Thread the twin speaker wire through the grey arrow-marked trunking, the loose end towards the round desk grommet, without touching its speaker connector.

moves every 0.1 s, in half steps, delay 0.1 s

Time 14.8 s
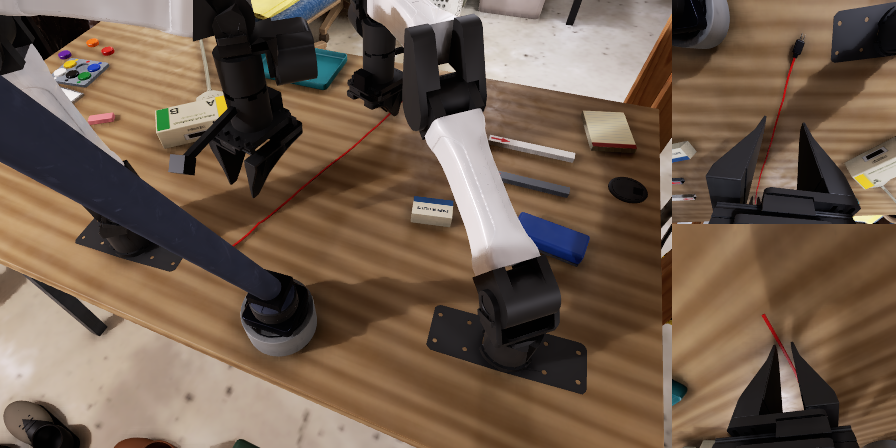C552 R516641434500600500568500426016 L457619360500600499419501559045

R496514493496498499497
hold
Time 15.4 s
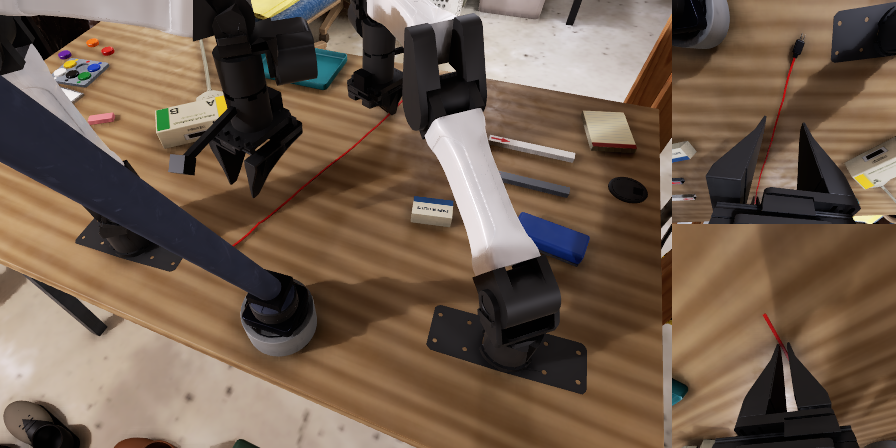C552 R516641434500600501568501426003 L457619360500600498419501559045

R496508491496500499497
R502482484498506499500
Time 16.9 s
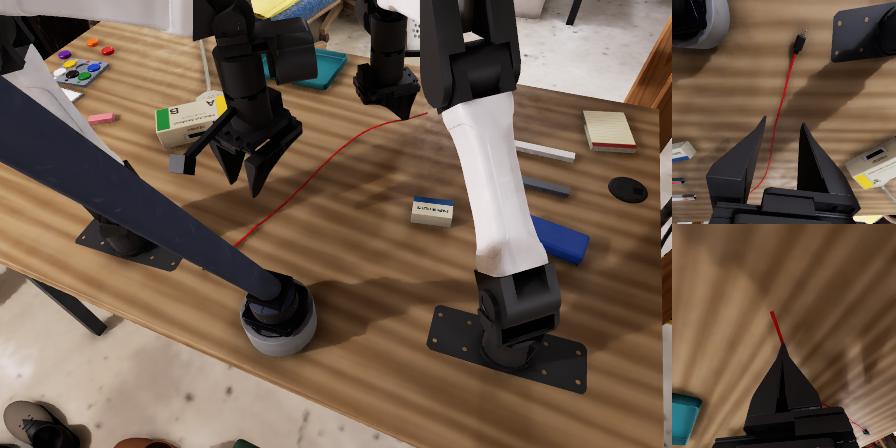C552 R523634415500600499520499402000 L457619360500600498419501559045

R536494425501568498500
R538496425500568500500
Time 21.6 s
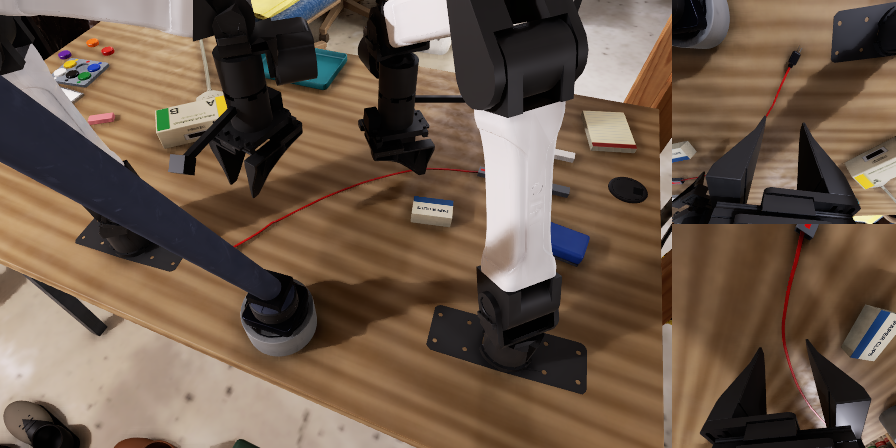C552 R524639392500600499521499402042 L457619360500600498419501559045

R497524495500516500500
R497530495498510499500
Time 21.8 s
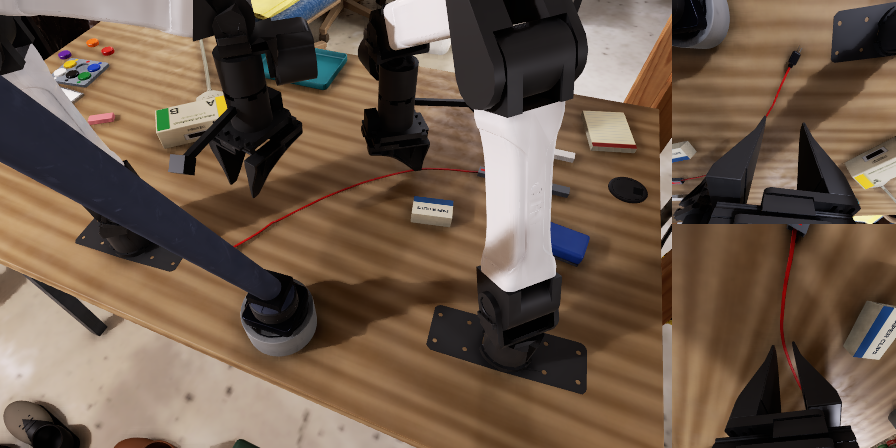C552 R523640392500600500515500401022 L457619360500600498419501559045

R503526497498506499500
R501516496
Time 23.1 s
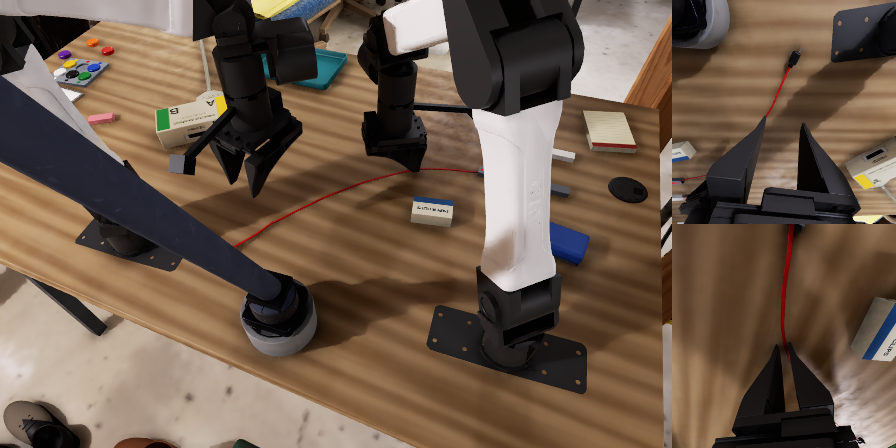C552 R523642393500600501513501401009 L457619360500600498419501559045

R504516491496500499497
hold
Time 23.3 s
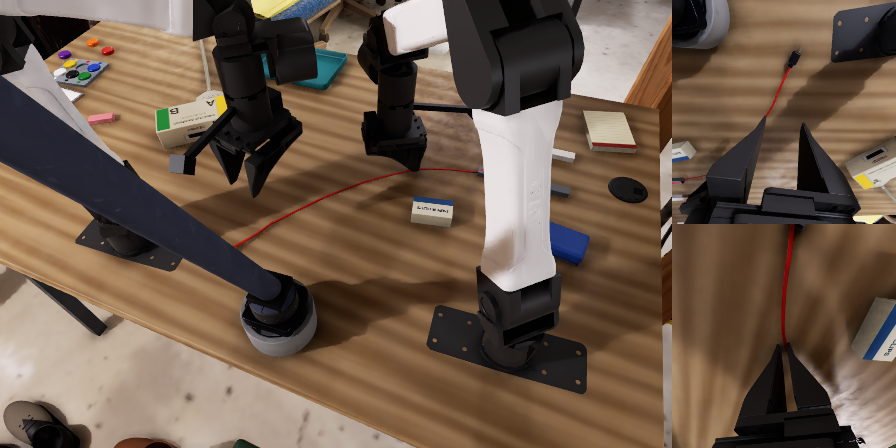C552 R523642393499600501513502401003 L457619360500600499419501559045

R503516488494500498497
R511508490494504498500
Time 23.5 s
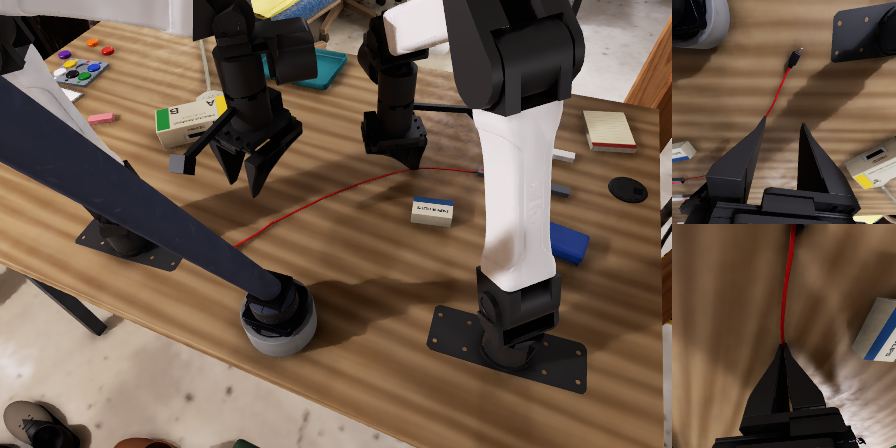C552 R523642393499600502513502401000 L457619360500600498419501559045

R522494493494510498500
R538488497494522498500
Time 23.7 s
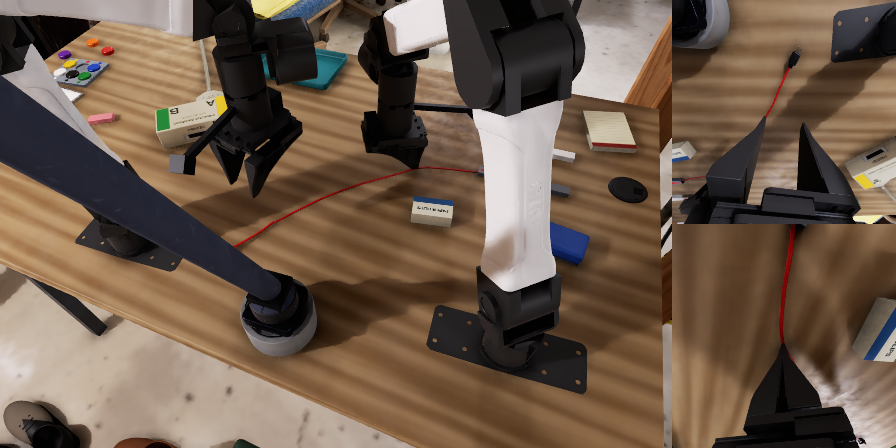C552 R525642392500600500511500401000 L457619360500600498419501559045

R550488507496532499500
R554492508500538500500
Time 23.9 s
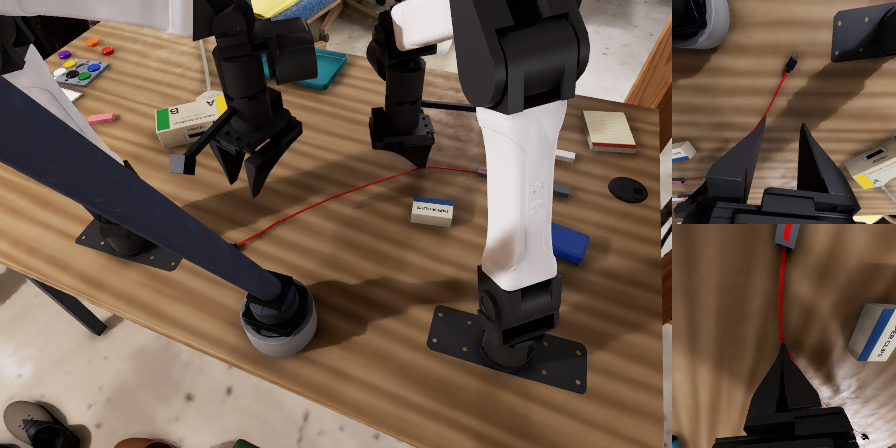C552 R530640392500600499500499400000 L457619360500600499419501559045

R557496504500540500500
R559500497500540500500
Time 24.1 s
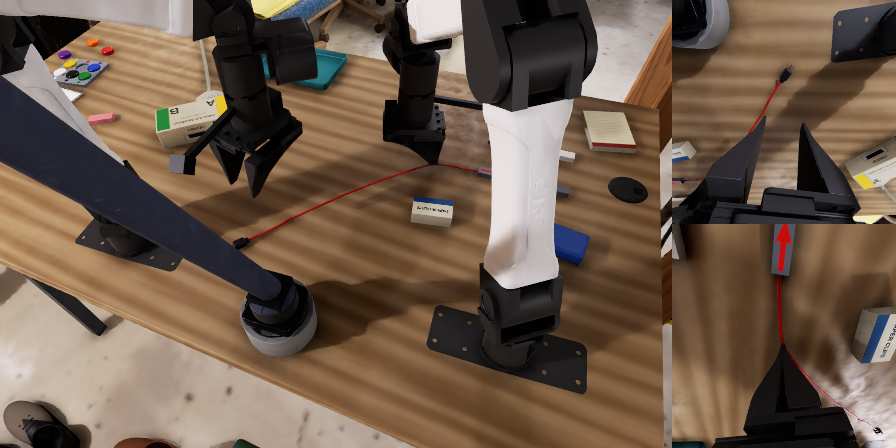C552 R535640393500600499487499401000 L457619360500600499419501559045

R562500493500538500500
R559500486500532500500
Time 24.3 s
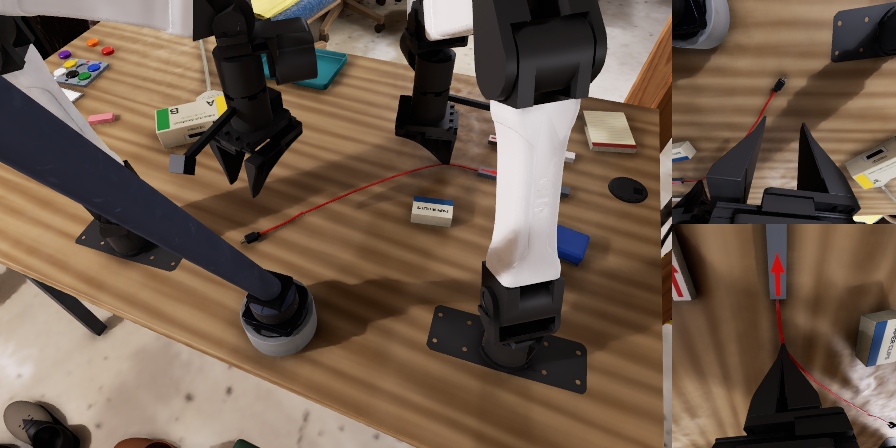C552 R540640393500600499477499403000 L457619360500600498419501559045

R548498483500526500500
R530496487500518500500
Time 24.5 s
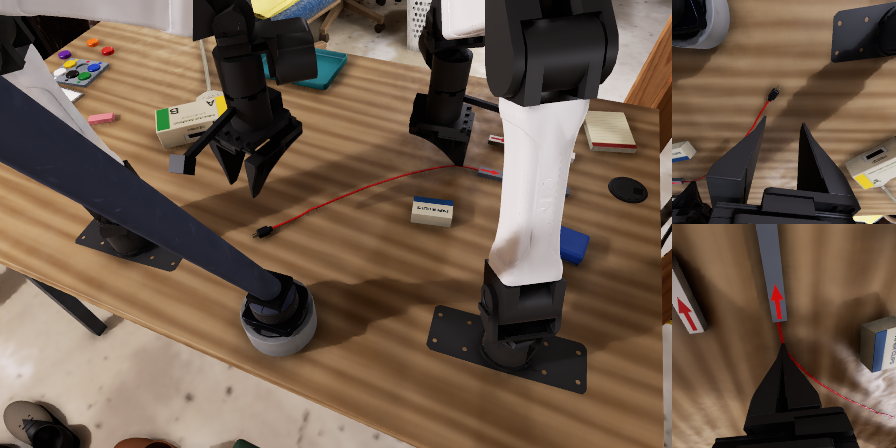C552 R546640391501600498466499406000 L457619360500600498419501559045

R514496495
hold
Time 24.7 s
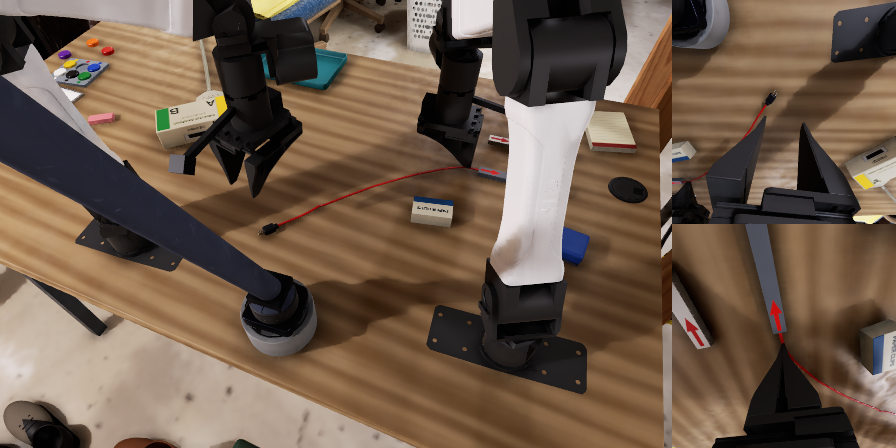C552 R548640390501600498463498407000 L457619360500600499419501559045

hold
R502496501502502501524
hold
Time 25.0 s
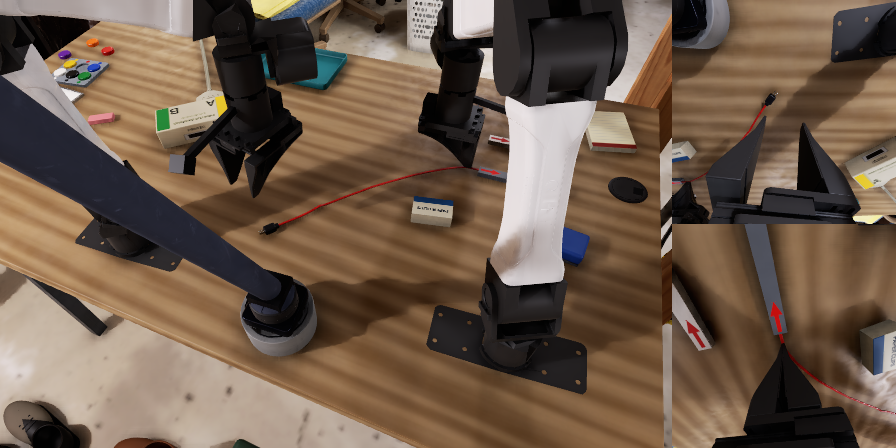C552 R548640390500600498463498407000 L457619360500600499419501559045

hold
hold
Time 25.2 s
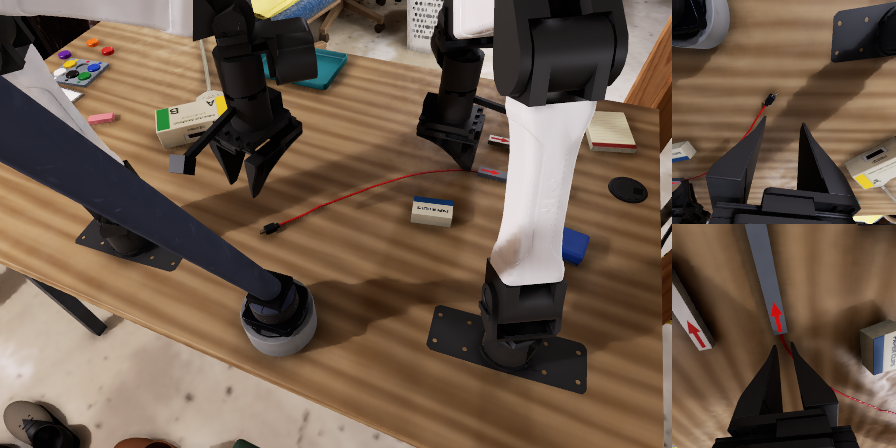C552 R548640390500600498462498407024 L457619360500600499419501559045

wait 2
R500490500502502501531
R493484502502500501500
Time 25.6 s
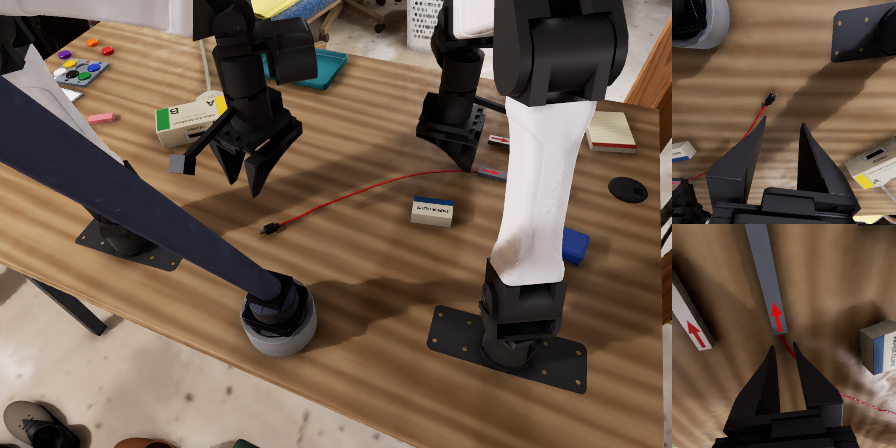C552 R548640390500600498463498407024 L457619360500600498419501559045

R469486508502492501500
R441490514502482501500
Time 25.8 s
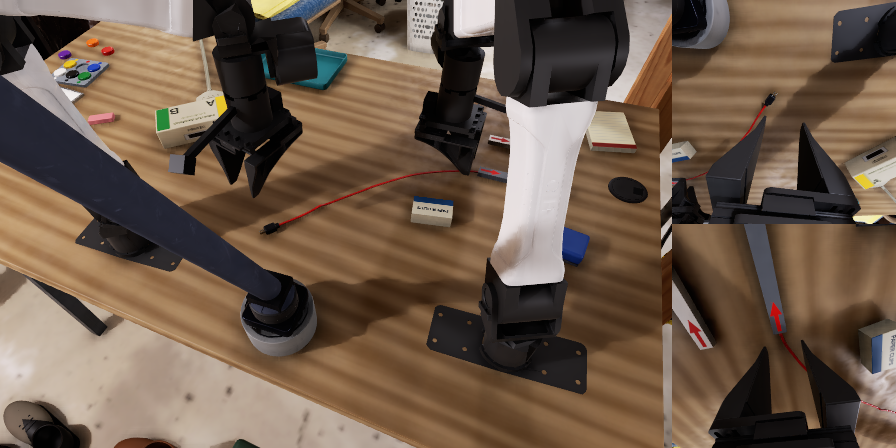C552 R547639390500600498463498407055 L457619360500600499419501559045

R432496509502472501500
R440500501500468500500
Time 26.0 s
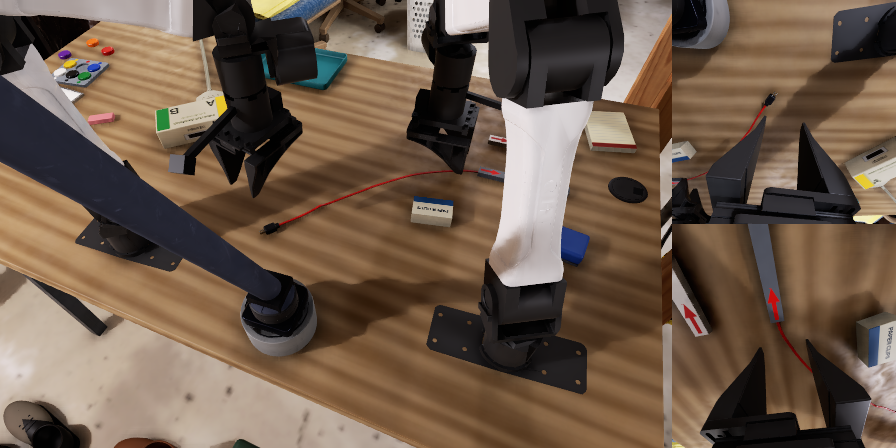C552 R542638391500600499468499405055 L457619360500600499419501559045

R452502494498466499500
R457504491498466499500
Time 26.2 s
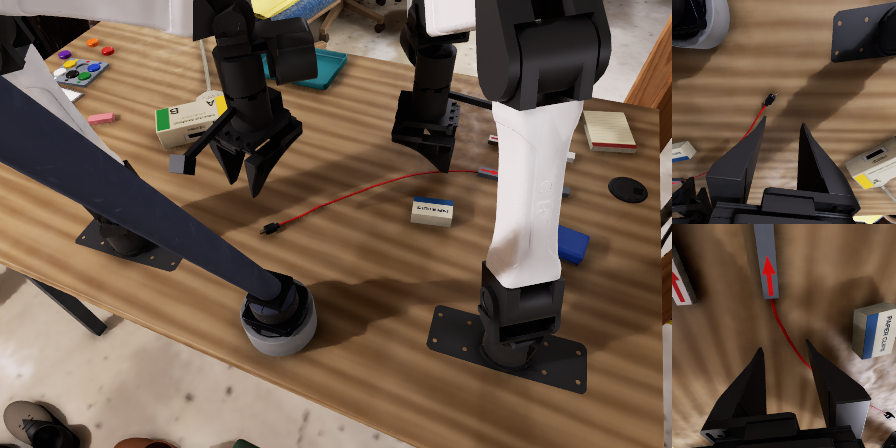C552 R535638392500600500481500402055 L457619360500600498419501559045

R459502489498466499500
R459498489499466502500
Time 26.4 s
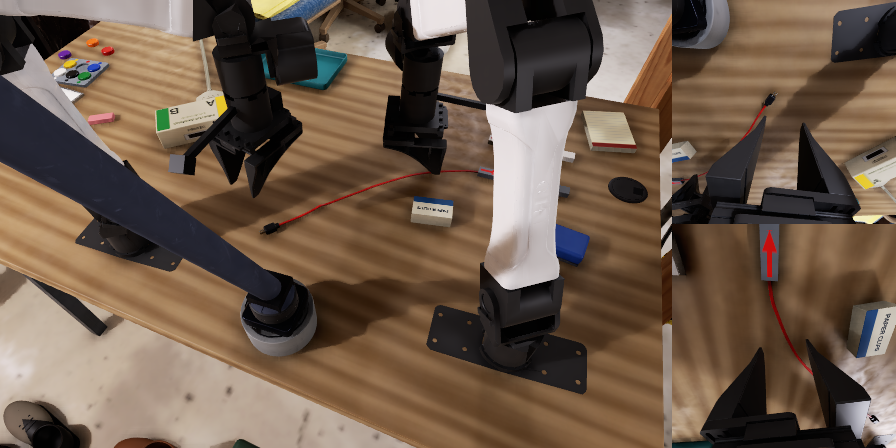C552 R532638391500600499490499401055 L457619360500600499419501559045

R461494490501464502500
R466494489502466501500
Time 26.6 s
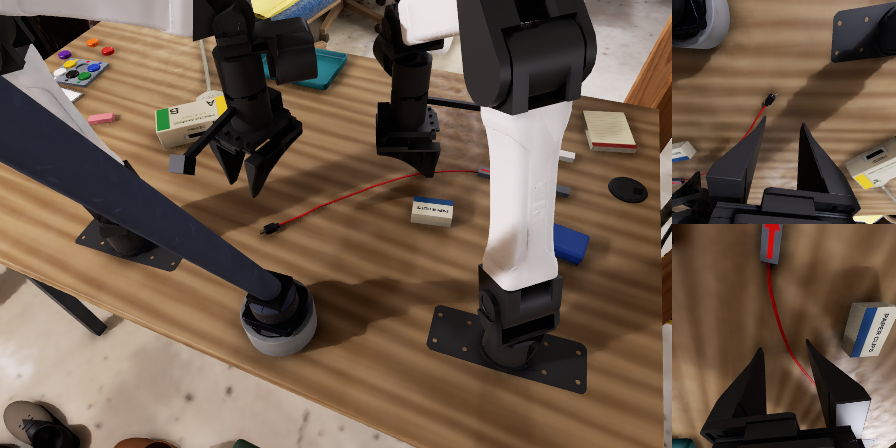C552 R528639390500600498501498400055 L457619360500600499419501559045

R471496491500472500500
R479498493500480500500
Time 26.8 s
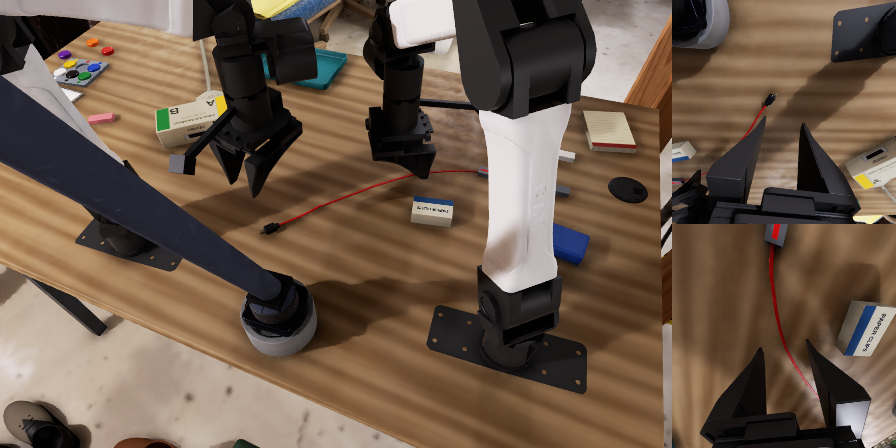C552 R524638389500600498515498401055 L457619360500600499419501559045

R488498497502488501500
hold
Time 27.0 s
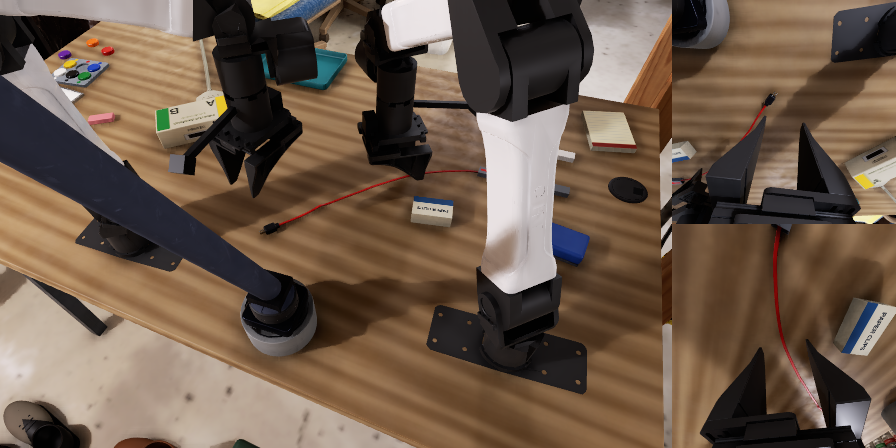C552 R522638388500600498520498402055 L457619360500600499419501559045

R498498499
hold
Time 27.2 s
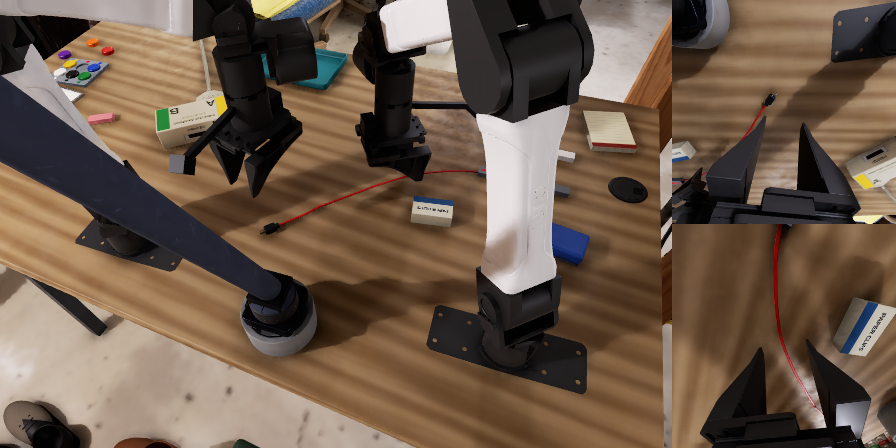C552 R522638388500600498521498402055 L457619360500600499419501559045

R498500499502498501467
R498510501
R499520502500496500500
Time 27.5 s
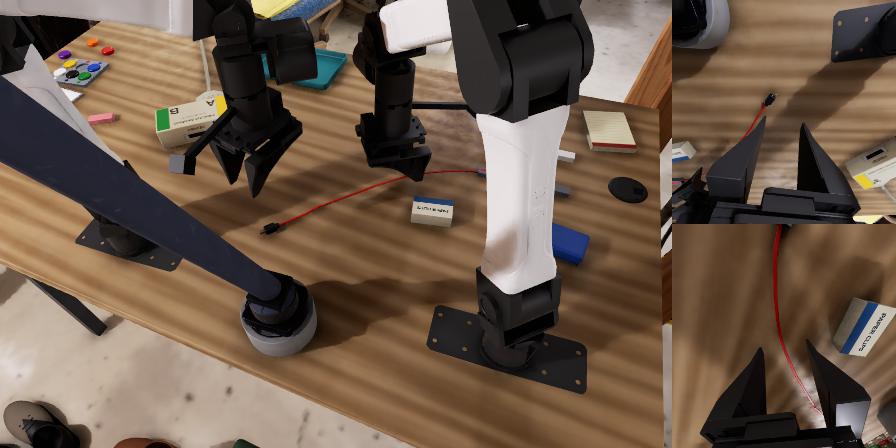C552 R522639388500600499522499402042 L457619360500600499419501559045

R499524502
R498526499
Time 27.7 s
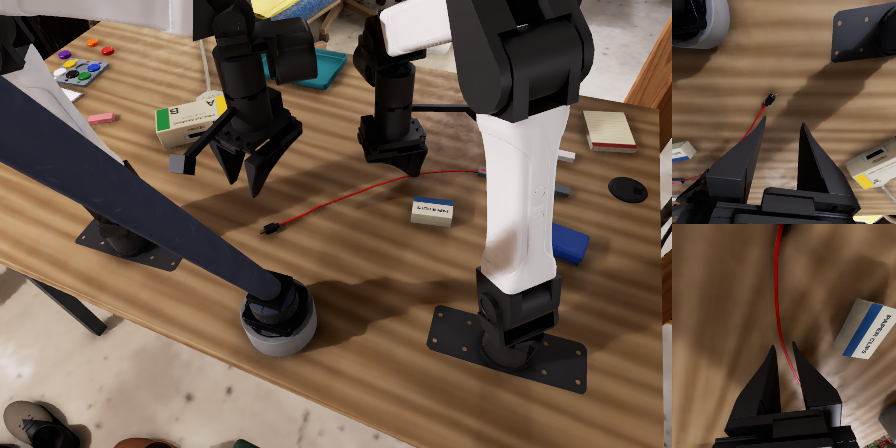C552 R522640389500600499522499402022 L457619360500600498419501559045

R499520498
hold
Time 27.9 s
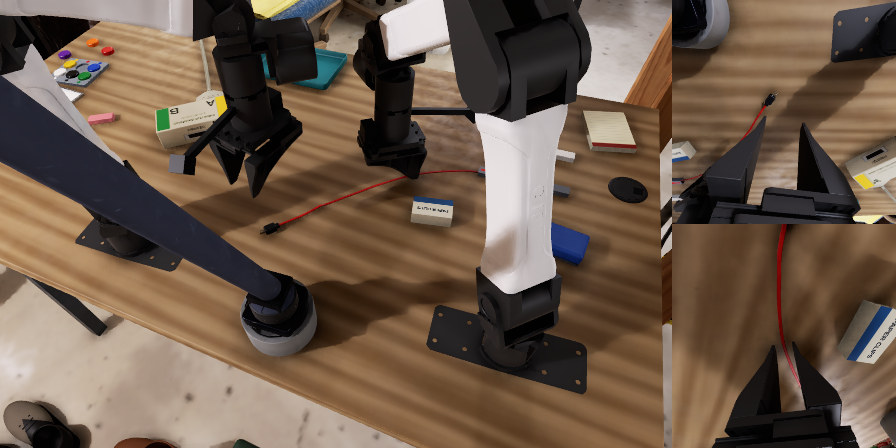C552 R522642389500600499523499403022 L457619360500600499419501559045

hold
R501514496498498499497
hold
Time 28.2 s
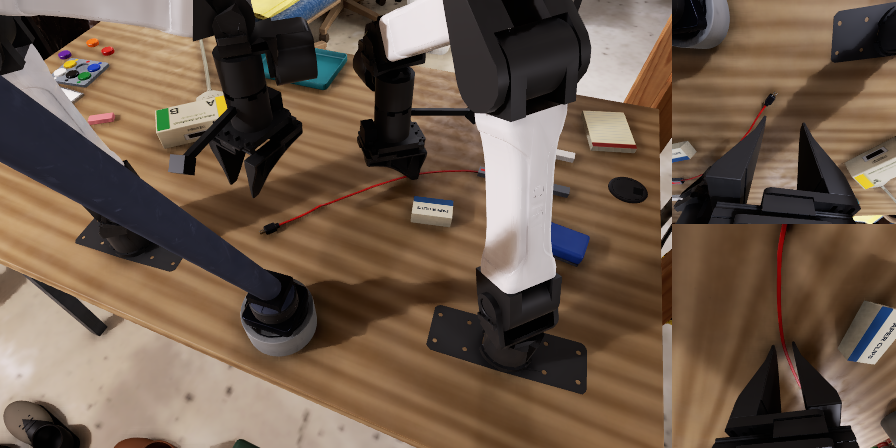C552 R522642389500600499523499403022 L457619360500600499419501559045

R503514495499500498497
hold
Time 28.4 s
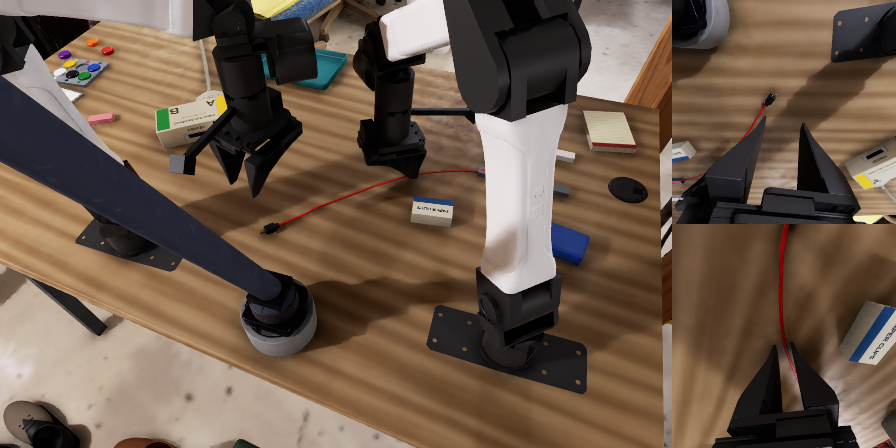C552 R521642389499600500523501403016 L457619360500600498419501559045

R504514493496500499497
hold
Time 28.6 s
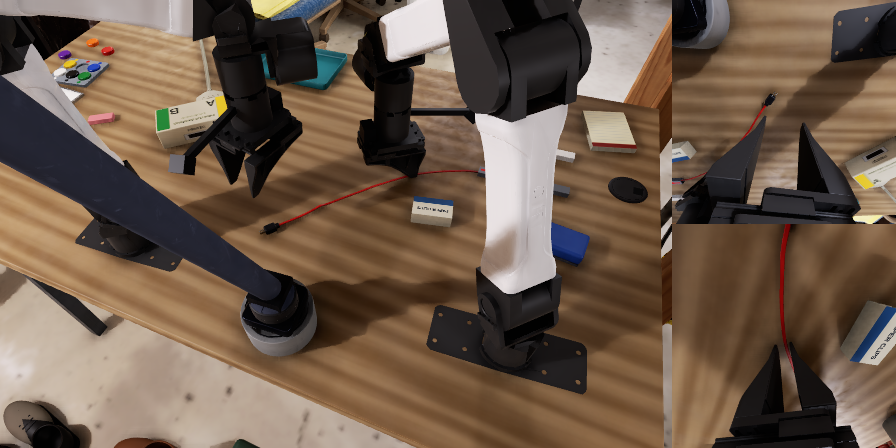C552 R521642389500600501523501403016 L457619360500600499419501559045

R501514490496498499497
hold
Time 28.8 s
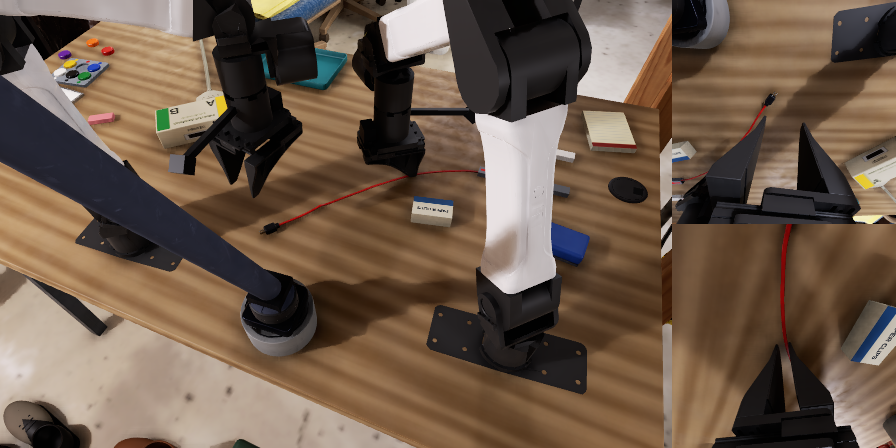C552 R522642389500600501523501403013 L457619360500600499419501559045

R504514491494500498497
hold
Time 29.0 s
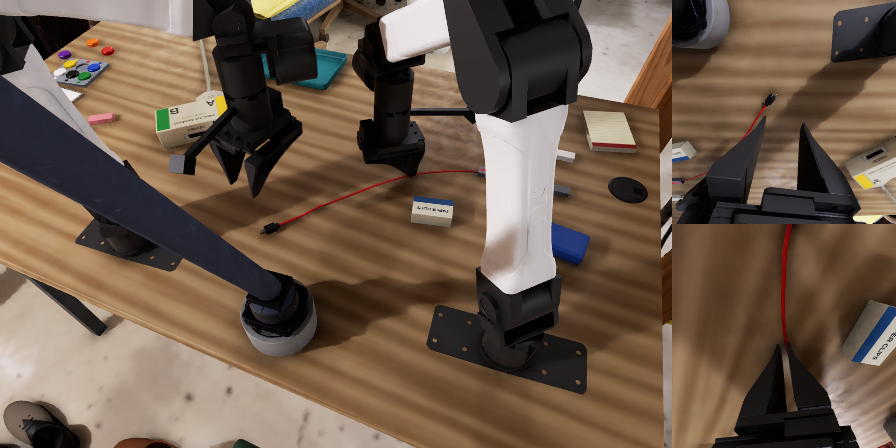C552 R521642390499600501523502403003 L457619360500600498419501559045

R503514490494500498497
hold
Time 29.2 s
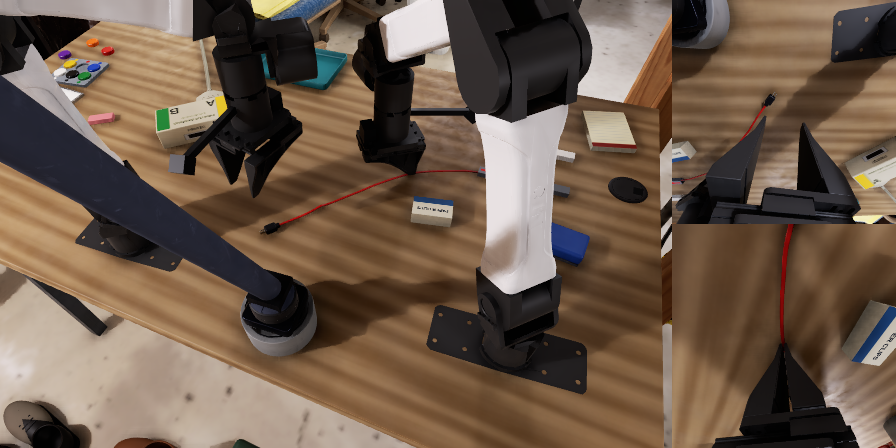C552 R522642389499600501523501403003 L457619360500600499419501559045

R508508492494502498500
R519498497494510498500
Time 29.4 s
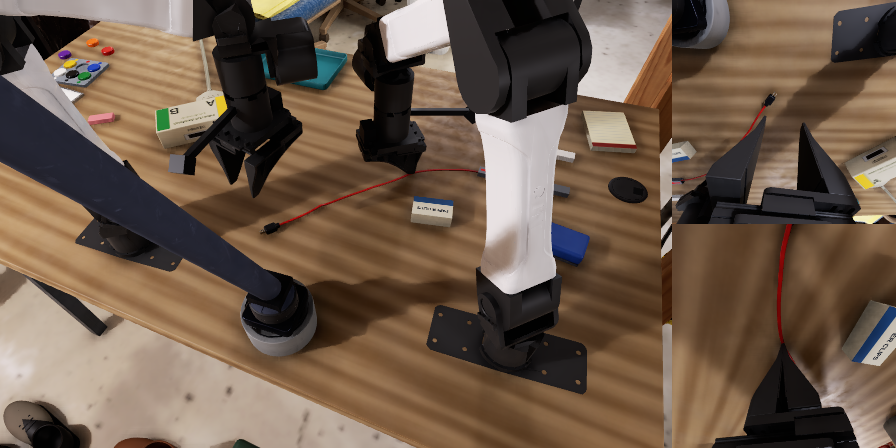C552 R522642390499600501523501403000 L457619360500600499419501559045

R534492505494520498500
R545494512496530499500
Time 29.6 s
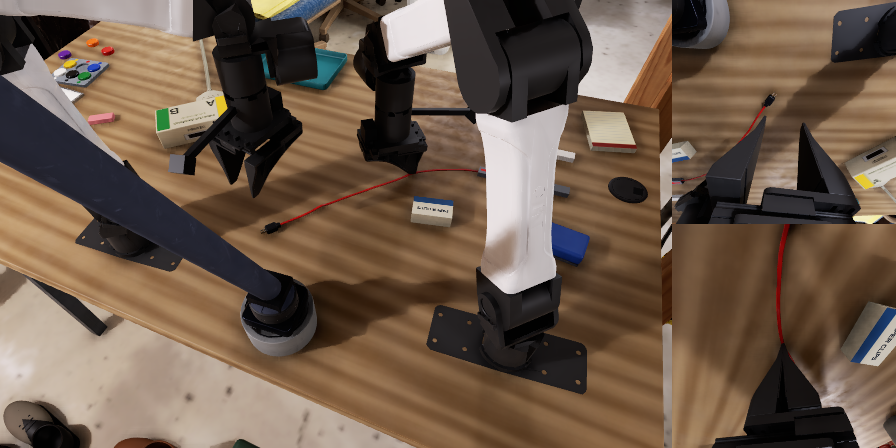C552 R523641389500600500521500402000 L457619360500600499419501559045

R548498514498536499500
R548500513500538500500
